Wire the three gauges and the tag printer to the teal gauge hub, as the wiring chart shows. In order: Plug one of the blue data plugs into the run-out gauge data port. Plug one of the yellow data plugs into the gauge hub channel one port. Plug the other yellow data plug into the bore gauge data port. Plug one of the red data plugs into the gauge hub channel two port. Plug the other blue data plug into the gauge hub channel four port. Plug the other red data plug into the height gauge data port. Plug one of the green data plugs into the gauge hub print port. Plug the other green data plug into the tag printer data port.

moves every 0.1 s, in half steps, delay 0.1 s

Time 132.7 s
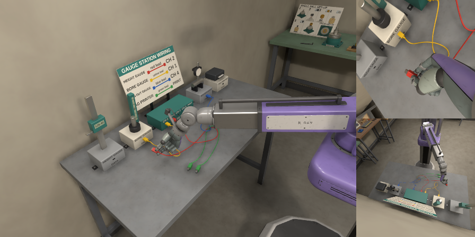C536 R465694452423544453509580560001t520553616i520573624m503565625r492525575l481528573e527649451

R493498506447512499500
R494500504455510500500
R496506505467506498500
R498510506477504498500
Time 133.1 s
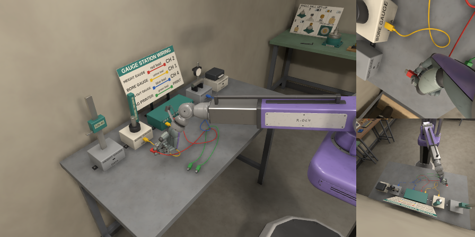C536 R462693453419526447514596525001t520553616i520573624m503565625r492525575l481528573e525651461

hold
hold
hold
hold
hold
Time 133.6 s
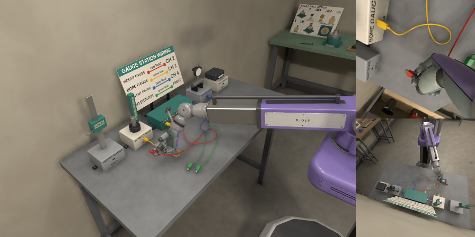C536 R462695453418521446515598515001t520553616i520573624m503565625r492525575l481528573e524653465

R503498499
hold
R503498499
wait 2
B501504500
B506515500
B511530500
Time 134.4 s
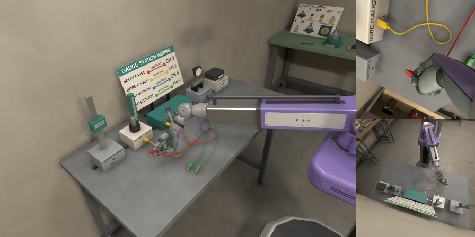C536 R461695453418521446515598515001t520553616i520573624m503565625r492525575l481528573e524653464

B516543500
B518550500
B518550500
B515543500
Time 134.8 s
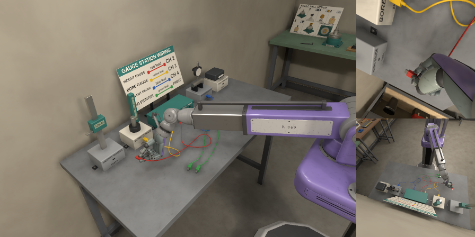C536 R444695443418521446515598516001t520553616i520573624m503565625r492525575l481528573e509653456

B511530500
B505514500
hold
hold
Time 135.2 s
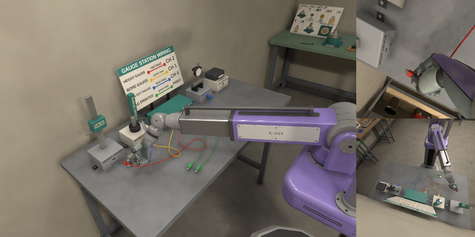C536 R434695438418521446515598515001t520553616i520573624m503565625r492525575l481528573e497653449

hold
hold
hold
hold
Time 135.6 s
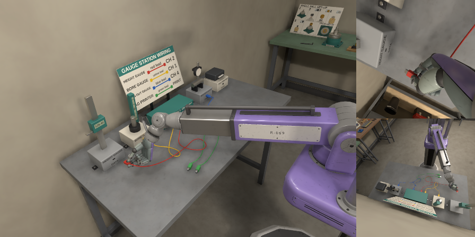C536 R434695438418521446515598516001t520553616i520573624m503565625r492525575l481528573e497653449

hold
R493510506504502508500
R484524513508504514500
R478538519510506519500
R477542521511506521500
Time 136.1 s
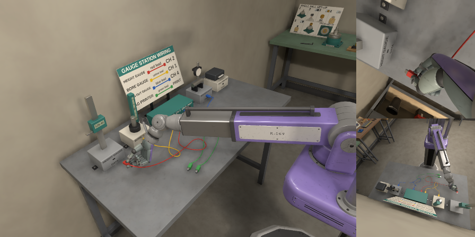C536 R433697439417519448511598518001t520553616i520573624m503565625r492525575l481528573e497657449

R480536520509506516500
R485524516505504508500
R493510508
R499502504
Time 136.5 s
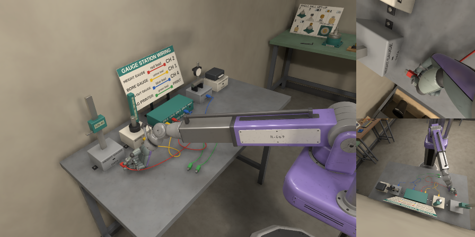C536 R428705443413513451501597523001t520553616i520573624m503565625r492525575l481528573e496666450

hold
hold
R491498512
R479502522
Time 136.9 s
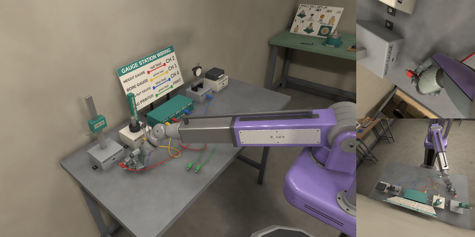C536 R427706443413513452501597523001t520553616i520573624m503565625r492525575l481528573e495667450

R472504530
R472506530499500502500
R477504528
R484502520
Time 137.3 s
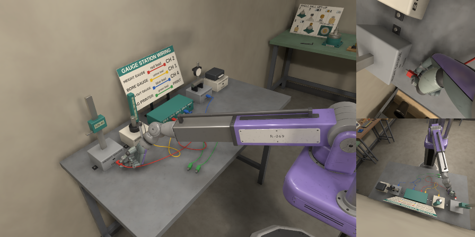C536 R421707449413512452501597523001t520553616i520573624m503565625r492525575l481528573e490668455

R492498510
hold
hold
hold
R502498501502500501500
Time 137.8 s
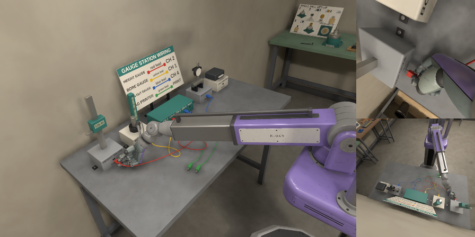C536 R419707451413512452501597523001t520553616i520573624m503565625r492525575l481528573e487669457

R501500503503502499500
R498498506
R495496507
R495496507
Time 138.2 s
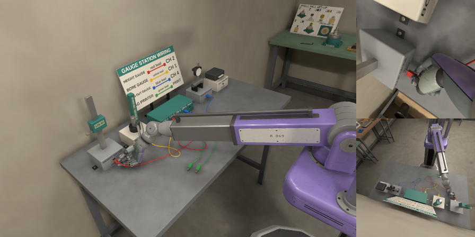C536 R419707452413513453501597524001t520553616i520573624m503565625r492525575l481528573e487669457

R498498506
R499498504
R499498504
hold
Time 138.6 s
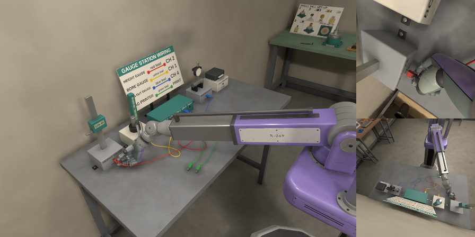C536 R418708452413513452502597524001t519553616i520573624m503565625r492525575l481528573e486669458

hold
R496498505t499504498
R493498508t498506496
R489498511t498509494
R487498512t498515491m501492497
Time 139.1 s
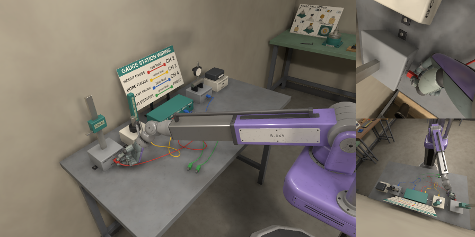C536 R417708453413513452502597524002t519550617i520571624m503563624r492525575l481528573e485669458

R489498511501500503500t498521487
Rt500525484
hold
hold
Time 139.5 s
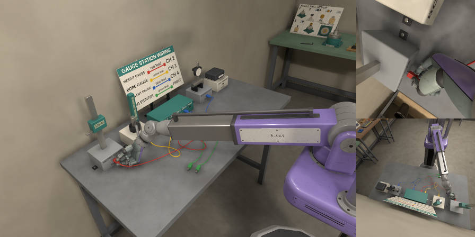C536 R417708453413513452502597524002t517551616i519571624m503565625r492525575l481528573e484669459

R493496508
R492496510
R489496513
R486494514
